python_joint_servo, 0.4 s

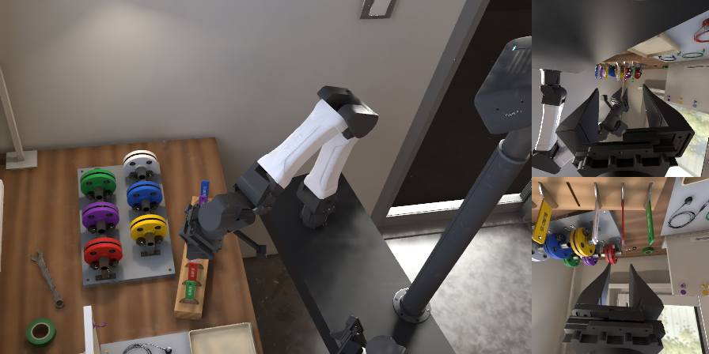R joints 15 -8 132 21 118 38, 393 -270 183, 61 -32 -72, 52 85 6, 32. L joints 54 -23 168 -29 80 7, 210 35 151, 38 -82 -43, 85 49 -18, 75. Camera 686 418 1384, -34 -53 -77, -91 40 13
right.servo_j([0.257, -0.143, 2.296, 0.371, 2.057, 0.665])
right.gripper.move(0.032)
left.servo_j([0.942, -0.407, 2.935, -0.501, 1.394, 0.116])
left.gripper.move(0.075)

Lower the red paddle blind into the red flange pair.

right.servo_j([0.302, -0.103, 2.338, 0.289, 2.097, 0.616])
